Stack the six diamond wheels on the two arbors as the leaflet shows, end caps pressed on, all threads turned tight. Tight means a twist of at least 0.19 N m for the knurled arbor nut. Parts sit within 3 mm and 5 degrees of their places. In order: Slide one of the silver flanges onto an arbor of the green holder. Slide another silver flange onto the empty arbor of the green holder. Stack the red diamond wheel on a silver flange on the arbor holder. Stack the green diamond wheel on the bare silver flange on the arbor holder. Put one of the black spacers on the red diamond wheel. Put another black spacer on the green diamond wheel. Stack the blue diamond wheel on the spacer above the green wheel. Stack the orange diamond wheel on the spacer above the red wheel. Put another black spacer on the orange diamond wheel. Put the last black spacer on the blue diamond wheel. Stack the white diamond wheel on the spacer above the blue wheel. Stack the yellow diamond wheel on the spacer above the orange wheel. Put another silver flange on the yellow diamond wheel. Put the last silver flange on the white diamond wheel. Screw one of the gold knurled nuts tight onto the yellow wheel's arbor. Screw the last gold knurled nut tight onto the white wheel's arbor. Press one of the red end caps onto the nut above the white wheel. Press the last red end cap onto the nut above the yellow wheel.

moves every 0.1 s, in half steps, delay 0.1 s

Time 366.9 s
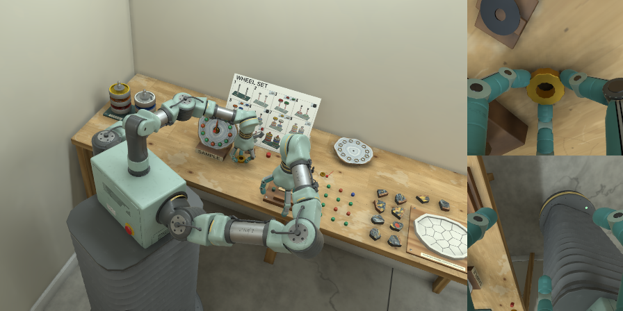C544 R567771485499600500419500441110t500437647i554531647m446531647e569731417 L541843603498600505587504451036t500526646i522487646m478487646e473769595

L497394497500486500500t500491497
L495372498500482500500t500490497i487508495m513507495
L496354500500478500500t500488496i486509494m515508494
L494346501500476500500i485509493m515508493
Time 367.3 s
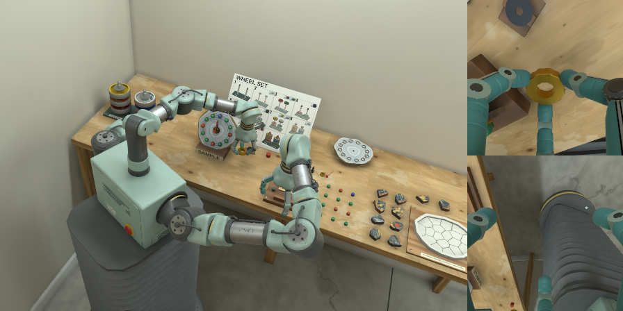C544 R567771485499600500419500441110t500437647i554531647m446531647e569731417 L541829603498600505590504456036t500526646i522487646m478487646e472761595

L485344505500470500500
L472348510500464500500m515508493
L449364523500452500500
L428384534500444500500
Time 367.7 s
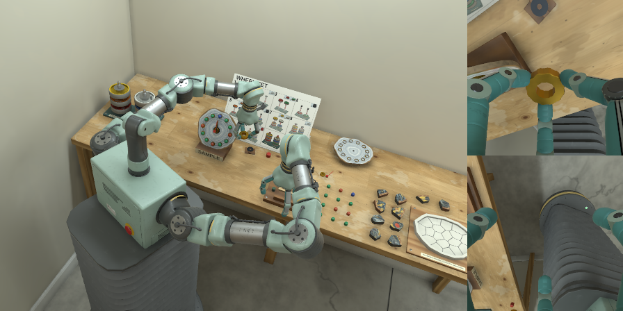C544 R567771485499600500419500441110t500437647i554531647m446531647e569731417 L540804604497600505596504471035t500526646i522487646m478487646e471746593

L408416543497438499500
L397444548497436499500
L387470552497434499500
L384488554500434500500e399506553
